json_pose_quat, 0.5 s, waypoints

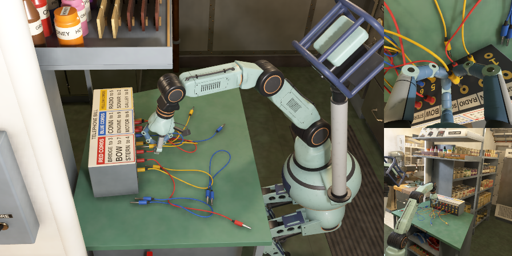R 596 195 95, 24 3 -97, 78 59 21, 6, tips 0 -7 130, 13 10 133, -9 1 129. Base. Camera 521 1277 1112, -4 -76 -65, -100 3 2
{"arm": {"position": [0.596, 0.195, 0.095], "rotation": [0.100, 0.447, 0.887, 0.066], "gripper": 0.006, "thumb": [0.000, -0.007, 0.130], "index": [0.013, 0.010, 0.133], "middle": [-0.009, 0.001, 0.129]}, "base": [0.000, 0.000, 0.000]}

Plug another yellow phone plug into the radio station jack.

{"arm": {"position": [0.605, 0.195, 0.094], "rotation": [0.101, 0.446, 0.887, 0.066], "gripper": 0.000, "thumb": [0.000, 0.002, 0.123], "index": [-0.005, -0.003, 0.118], "middle": [0.005, -0.002, 0.120]}}
